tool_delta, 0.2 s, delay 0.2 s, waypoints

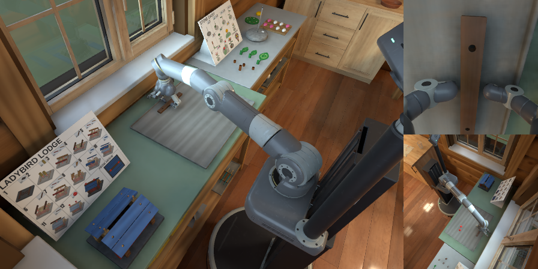R -144 1013 1109, 6 99 10, -83 0 56, 32, tips 0 -29 158, 30 125 157, 0 26 160, -30 125 157. Base. Camera 1025, 3 75 66, 100 -4 0

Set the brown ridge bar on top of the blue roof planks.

R500500500501499500487t500508500i500500500m500492500r500500500 B500500500
